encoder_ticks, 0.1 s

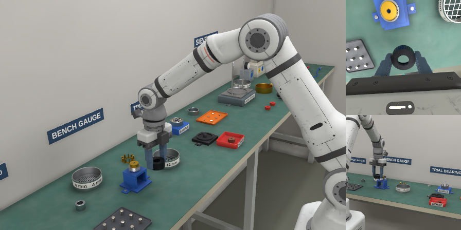R joints 0 30 97 0 53 -168, 609 0 113, 0 0 -100, -21 -98 0, 49. Torso joints 428. Camera 70 818 675, 46 -80 -38, -87 -49 -3
2049,2385,3154,2050,2653,137,49,428

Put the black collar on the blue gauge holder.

2049,2446,3028,2050,2719,138,40,428
